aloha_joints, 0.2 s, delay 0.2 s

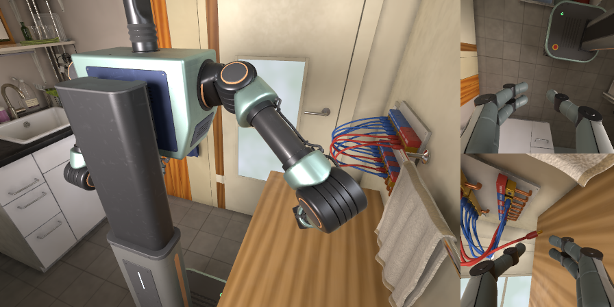R joints -54 47 101 -73 -46 -64, 299 -571 907, 80 -52 -31, -44 -14 -89, 36, tips 0 -27 146, 12 26 147, -12 26 147. L joints -25 6 120 6 -95 9, 278 257 836, 0 0 -100, -99 -10 0, 29, tips 0 24 146, 12 -23 147, -12 -23 146. Torso joints 825. Base. Camera -465 -422 1523, 80 31 -51, 35 -94 -2
[-0.441, 0.110, 2.100, 0.101, -1.657, 0.157, 0.23, 0.000, 0.024, 0.146, 0.012, -0.023, 0.147, -0.012, -0.023, 0.146, -0.951, 0.828, 1.771, -1.279, -0.811, -1.117, 0.29, 0.000, -0.027, 0.146, 0.012, 0.026, 0.147, -0.012, 0.026, 0.147, 0.825, 0.000, 0.000, 0.000]

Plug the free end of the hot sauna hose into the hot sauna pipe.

[-0.441, 0.110, 2.100, 0.101, -1.657, 0.157, 0.23, 0.000, 0.023, 0.146, 0.012, -0.023, 0.147, -0.012, -0.023, 0.146, -0.918, 0.798, 1.782, -1.236, -0.826, -0.670, 0.29, 0.000, -0.028, 0.146, 0.012, 0.027, 0.147, -0.012, 0.026, 0.147, 0.825, 0.000, 0.000, 0.000]
